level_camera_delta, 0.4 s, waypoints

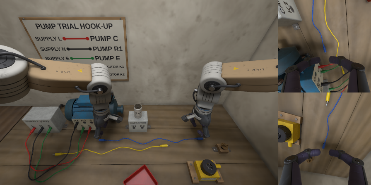R 269 509 332, 14 99 3, -23 0 97, 19, tips 0 -18 130, 0 18 130. L -167 509 327, -14 99 3, -22 0 -98, 20, tips 0 19 130, 0 -18 130. Base. Head 0 40. Camera 1393, 0 65 76, 100 0 0

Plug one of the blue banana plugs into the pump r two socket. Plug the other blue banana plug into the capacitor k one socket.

R545571510501525499500t500500500i500500500 L481569507500474500499t500501500i500499500 B500500500
